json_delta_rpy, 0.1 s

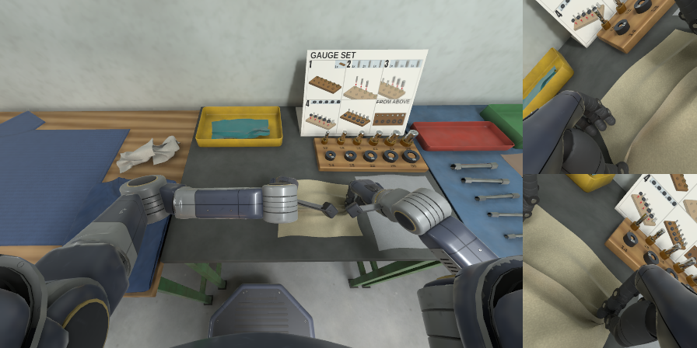R 381 -268 33, 1 0 -100, 100 9 1, 0, tips 11 47 120, 22 48 125, 4 59 125, -13 47 122, -28 71 109. L 385 -76 35, -1 1 -100, -97 24 1, 51, tips 14 -14 124, 22 -79 126, 4 -80 125, -13 -80 122, -28 -82 109. Base. Head 0 54. Camera 105 -1 582, 58 0 -81, 0 -100 0

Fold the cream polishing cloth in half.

{"left": {"position": {"x": 0.0, "y": -0.1, "z": -2.7}}}
